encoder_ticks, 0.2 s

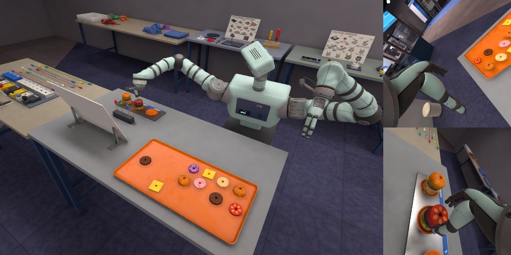R joints 85 124 -85 91 -141 119 -103, 294 -702 87, 0 0 -100, -67 -74 0, 61, tips 13 2 105, 18 76 106, 3 76 105. L joints 123 83 -54 106 140 -128 98, 483 241 331, 0 0 -100, -100 0 0, 81, tips 13 10 103, 18 -89 104, 3 -90 105. Torso joints 137. Base. Camera 1229 124 782, -72 -33 -61, -45 89 4
3013,3462,1079,3079,441,3403,874,61,13,2,105,18,76,106,3,76,105,3452,2998,1430,3248,3645,596,3159,81,13,10,103,18,-89,104,3,-90,105,137,0,0,2048

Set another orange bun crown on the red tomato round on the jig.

2984,3455,1174,3112,390,3502,824,65,13,0,105,18,79,106,3,78,105,3451,2998,1430,3248,3644,597,3158,81,13,10,103,18,-89,104,3,-90,105,137,0,0,2048
